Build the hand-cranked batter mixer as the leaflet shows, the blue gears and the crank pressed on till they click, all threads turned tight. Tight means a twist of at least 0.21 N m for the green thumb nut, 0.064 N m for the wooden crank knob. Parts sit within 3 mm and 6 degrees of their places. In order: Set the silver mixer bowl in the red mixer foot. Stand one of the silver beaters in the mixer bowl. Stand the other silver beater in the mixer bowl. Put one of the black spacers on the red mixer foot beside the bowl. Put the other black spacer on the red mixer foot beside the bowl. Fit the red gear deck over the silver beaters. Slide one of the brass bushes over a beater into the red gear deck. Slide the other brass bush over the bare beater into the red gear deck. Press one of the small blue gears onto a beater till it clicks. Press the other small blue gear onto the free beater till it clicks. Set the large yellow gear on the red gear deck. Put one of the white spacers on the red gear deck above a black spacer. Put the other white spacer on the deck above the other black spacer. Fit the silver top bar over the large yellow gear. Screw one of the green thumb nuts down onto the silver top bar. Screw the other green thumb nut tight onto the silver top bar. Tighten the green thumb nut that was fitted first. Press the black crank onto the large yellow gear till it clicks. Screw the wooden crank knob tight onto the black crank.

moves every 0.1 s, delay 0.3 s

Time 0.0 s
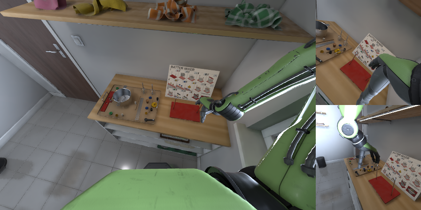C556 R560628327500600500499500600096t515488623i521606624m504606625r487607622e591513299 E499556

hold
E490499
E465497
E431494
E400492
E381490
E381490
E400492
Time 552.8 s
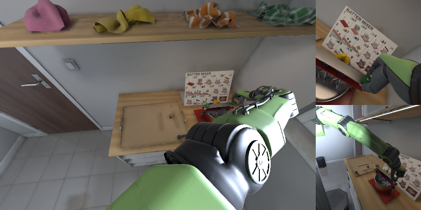C552 R642651374500600500491500600015t516525625i516567625m507543564r490541557e600571306 E459553

Ri500502500m500500506r500499505
Rm500500506r500499506
Rm499500506r500500505
hold
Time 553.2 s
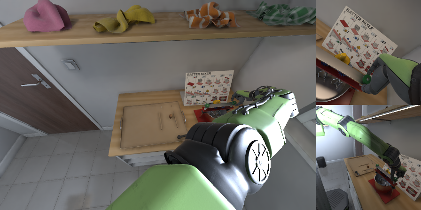C552 R642651374500600500491500600020t515522624i515570625m507543565r490541558e600571306 E459553

Rm500500503r500500502
hold
R500496500500499500500
R500491500499497500500
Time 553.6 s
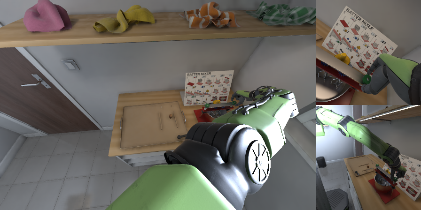C552 R642651374500600500490500600021t515522625i515572625m506543573r490540565e600571306 E459553

R500488501499496500500
R499490500500496500500
R499493500500497500500
hold
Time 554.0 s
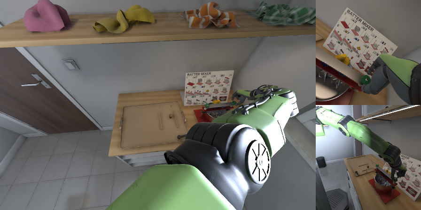C552 R642649374500600499488501599021t515522625i515572625m507543574r490540566e600570307 E459553

hold
hold
Rt499499500i500502500m500500501
Rt499492501i501510502m499501512
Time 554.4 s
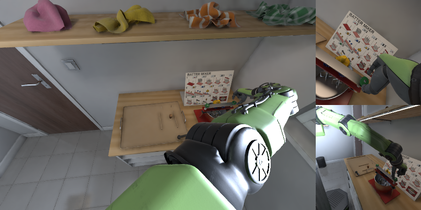C552 R642646374500600499484501599021t515522625i515572625m507543574r490540566e599569307 E459553

Rt499480502i503521502m498513534
Rt500472499i507528499m499544547
Rt501475497i506521497m501558537
Ri505513497m502547517
Rm501526502
Rt500497499
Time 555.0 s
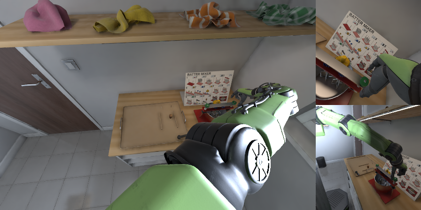C552 R642646374500600499485501599056t514503626i519593627m505556609r490540566e599569307 E459553

Rm500504499
hold
R500496500500498500500t500513501i500492501m500492499
R499491499500495500500t500517502i500488501m500488500
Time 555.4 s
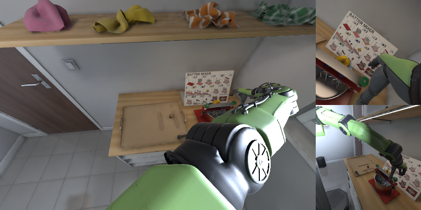C552 R642646374500600499485501599096t515488623i523606624m506605626r490540566e599569307 E459553

R499487500500494500500t500516501i500487500m500488500
R499488499500494500500t500513500i500489500m500487500
R499490499501495500500t500512500i500488500m500488500
R499493499501496500500t500513500i500487500m500488500
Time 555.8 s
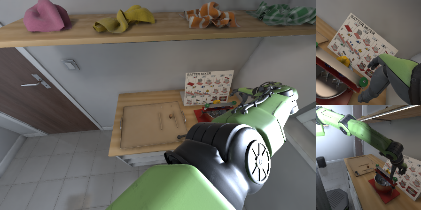C552 R642644374500600499480501598080t515501624i523596625m506597625r490540566e599569308 E459553

R499496499t500505500i500488500m500488500
R500498499500499500500t500503500i500495500m500495500
Rt500502500i500496500m500495500
Rm500497500
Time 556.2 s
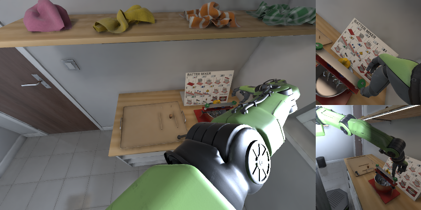C552 R642641374500600500474500597050t515516625i523580625m506582625r490540566e599569309 E459553

Rt500502500m500498500
Rt501514497i500492499m500493498r500500498
R500505500500502500500t500506499i500497499m500497499r500500499
R500513500500506500500t499498500i500501500m500500501r500500501
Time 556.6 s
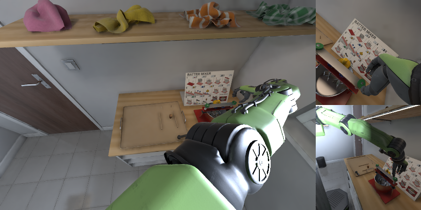C552 R642640374500600500473500596042t515518625i523575625m506575625r490540566e599569309 E459553

R500519499500509500500
R500520499500510500500m500502501r500500501
R500516500500509500500
R500512500500507499500
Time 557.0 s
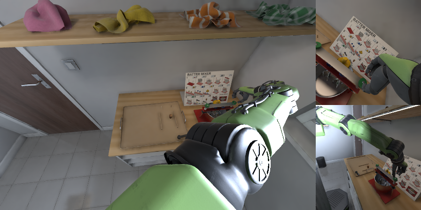C552 R642644374500600500479500598035t515522624i523573625m506573625r490540566e599569308 E459553

R500507500500504499500
hold
R500500500501501500500
R500500500
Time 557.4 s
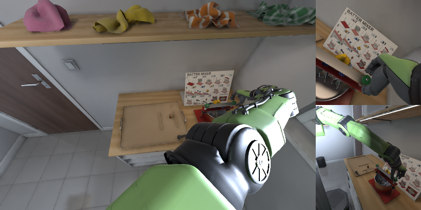C552 R642650374500600500490500599040t515519624i523574625m506574625r490540566e600570306 E459553

hold
R499500499500498499500
R499500499500494496500
R499499499501490494500
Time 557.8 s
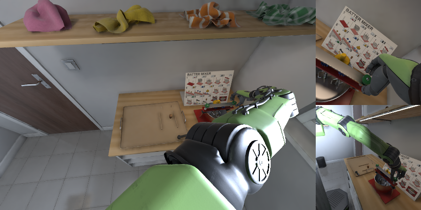C552 R642651374500600500491500600040t515519624i523574625m506574625r490540566e600571306 E459553

R498499500501488493500
R498500499501487494500
R498500499501488495500
R499499500502490495500
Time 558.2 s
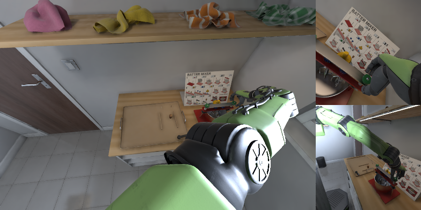C552 R642651374506600501481500598040t515519624i523574625m506574625r490540566e600571306 E459553

R499499500502491496500
R499500499501493497500
hold
hold
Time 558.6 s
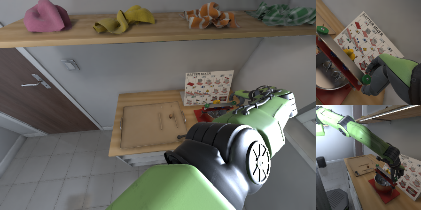C552 R642651374513599505466500594040t515519624i523574625m506574625r490540566e600571306 E459553

hold
Rt500505500i500496500m500495500
hold
Rt500505500i500496500m500495500
Rt500504500i500496500m500495500
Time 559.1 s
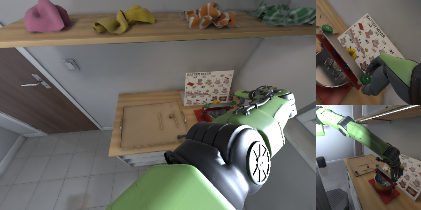C552 R642651374514599506462500592040t515519624i523574625m506574625r490540566e600571306 E459553

Rt500504500i500496500m500495500
Ri500496500m500495500
Rt500499500i500496500m500495500
Ri500496500m500499500
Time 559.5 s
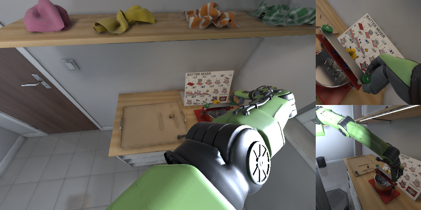C552 R642651374514599506462500592029t515524624i523569625m506568625r490540566e600571306 E459553

Rt500501500i500501500m500499499
Rt501516496i499494498m500492496r500500498
Rt503529491i498488496m499486494r500500497
Rt504533487i498485495m499484493r500500497
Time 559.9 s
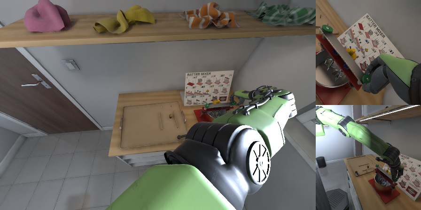C552 R642651374514599506462500592025t515525624i523565625m506564626r490540566e600571306 E459553

R499500500500502501500t503528490i499486496m499485494r500500497
R500499500499506503500t503526491i499487496m500487495r500500497
R500499501499510505500r500500497
R500500501498512505500t504529489i498485495m500485493r500500497
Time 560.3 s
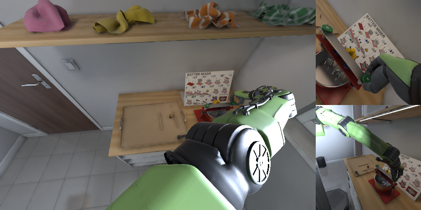C552 R642651374514599506462500592020t515528624i523565625m505563625r490540563e599571306 E459553

R500500500498512505500t505528489i498487495m500486493r500501497
R501499500499512506500t506531487i497485494m500484492r500501497
R501499500499512506500t508535485i497484494m500482491
R501499500499513506500t509537484i497484494m499481491r500501498
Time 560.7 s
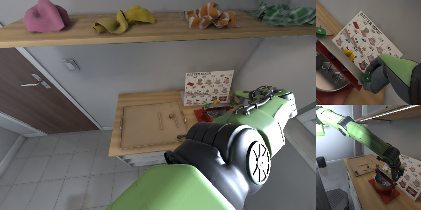C552 R642651374509600503473500596020t513528624i524563625m506563625r490540560e600571306 E459553

R501499500499512506500t510537484
R501499500500512507500t512537483r500501499
R502500500500512506500
R501500500500511506500
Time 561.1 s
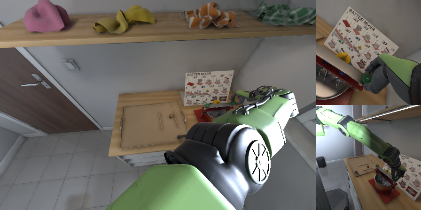C552 R642651374501600500489500599019t510528624i524562624m508563625r490541557e600571306 E459553

R501499499500509505500t515537483r500501500
R501500500501508505500
R501500500501506504500
Rt518537483m497479491
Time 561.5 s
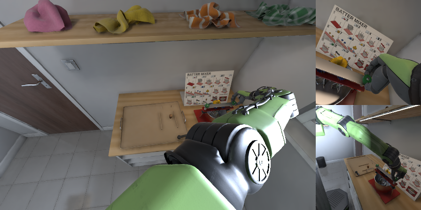C552 R642651374492600500505500600018t508529623i524562624m508563625r490542556e600571306 E459553

hold
hold
Rt511520494i498492497m499489496
Rt499500500i500499500m501500500
